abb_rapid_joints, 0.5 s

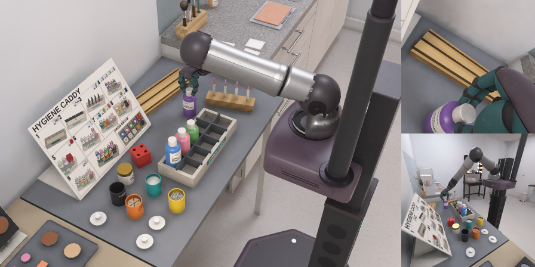R joints -15 75 -52 98 127 41 -94, 583 -186 117, 0 0 -100, 97 -26 0, 23, tips 15 26 125, 24 64 126, 7 64 126, -10 40 66, -21 39 59. Torso joints 817. Base. Camera -170 1067 1357, 35 -61 -71, -87 -49 0
MoveAbsJ [-15.1,74.5,-51.5,97.8,127.2,41.1,-94.2], vmax, fine, tool0;
g_MoveTo 22.6;
Set_thumb [14.9,26.4,124.6];
Set_index [23.6,63.9,125.6];
Set_middle [6.5,64.3,125.6];
Set_ring [-9.9,40.3,65.6];
Set_little [-21.5,39.5,59.1];
Set_torso [817.1];
Set_base [0.0,0.0,0.0];

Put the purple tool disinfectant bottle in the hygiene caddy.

MoveAbsJ [-18.3,66.7,-54.1,103.1,120.3,40.1,-90.6], vmax, fine, tool0;
g_MoveTo 5.9;
Set_thumb [15.9,42.4,120.3];
Set_index [22.6,55.6,123.4];
Set_middle [5.7,57.0,122.9];
Set_ring [-9.8,40.3,60.4];
Set_little [-20.9,39.7,54.3];
Set_base [-0.1,-0.1,0.0];
